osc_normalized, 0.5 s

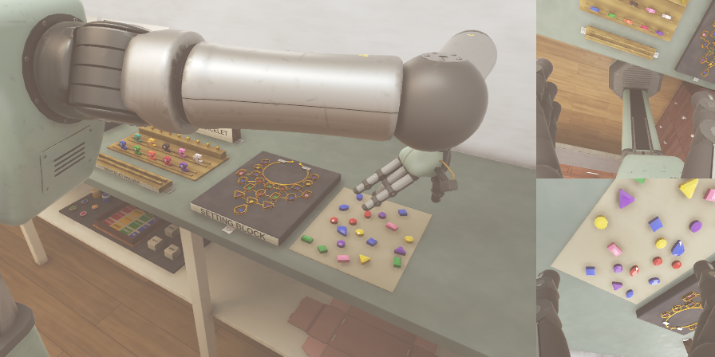R 424 -591 113, 12 20 -97, -55 83 10, 126, tips 0 -76 145, 23 103 129, 0 74 147, -23 103 129. L 542 141 494, 0 0 -100, 0 -100 0, 126, tips 0 76 145, 23 -74 147, 0 -74 147, -23 -74 147. Base. Camera -313 -558 589, 80 29 -53, 33 -94 -1

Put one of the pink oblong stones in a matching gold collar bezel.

[0.129, 0.084, -0.068, -0.180, 0.049, 0.490, -1.00, 0.000, 0.000, 0.000, 0.000, 0.000, 0.000, 0.000, 0.000, 0.000, 0.000, 0.000, 0.000, 0.000, 0.000, 0.000, 0.000, 0.000, 0.000, -1.00, 0.000, 0.000, 0.000, 0.000, 0.000, 0.000, 0.000, 0.000, 0.000, 0.000, 0.000, 0.000, 0.000, 0.000, 0.000]
